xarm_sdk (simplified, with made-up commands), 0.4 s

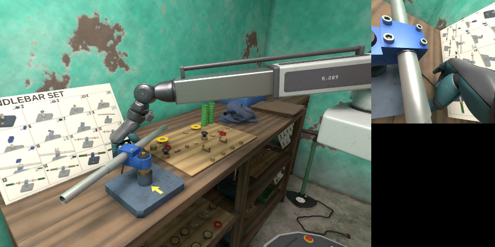R 494 684 47, -8 -16 -98, 23 96 -17, 56, tips 15 1 124, 20 96 121, 5 48 107, -8 32 78, -18 32 70. Base. Camera -169 892 433, 78 -52 -36, -55 -83 2
arm.set_servo_cartesian([494.2, 684.1, 47.4, -170.1, -2.1, 166.0])
arm.set_gripper_position(509)
arm.move_thumb(14.7, 1.2, 123.7)
arm.move_index(20.1, 95.7, 121.3)
arm.move_middle(4.9, 48.2, 106.6)
arm.move_ring(-8.3, 31.8, 77.9)
arm.move_little(-18.2, 32.1, 70.0)
base.move(0.0, 0.0, 0.0)

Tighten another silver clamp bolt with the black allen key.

arm.set_gripper_position(601)
arm.move_thumb(15.4, -9.7, 122.1)
arm.move_index(16.4, 103.5, 118.3)
arm.move_middle(5.7, 36.4, 87.3)
arm.move_ring(-8.3, 31.6, 77.1)
arm.move_little(-17.9, 32.2, 70.2)
